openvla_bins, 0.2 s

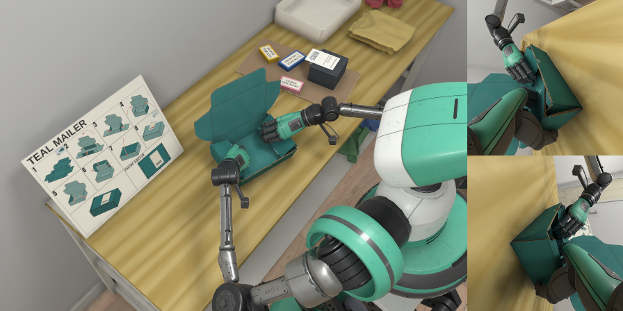R 134 -76 1430, -48 3 88, -76 48 -43, 45, tips 17 24 124, 21 84 125, 5 84 126, -12 77 122, -28 79 109. L -13 29 1347, -40 7 91, -77 52 -38, 42, tips 19 -17 124, 20 -76 124, 4 -73 125, -10 -86 122, -28 -88 109. Base. Camera 1149, 1 -59 -81

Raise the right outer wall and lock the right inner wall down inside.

126 127 129 126 134 133 81 128 128 128 128 128 128 128 128 128 128 128 128 128 128 128 130 125 125 119 142 130 80 128 128 128 128 128 128 128 127 128 128 127 128 128 128 128 128 128 128
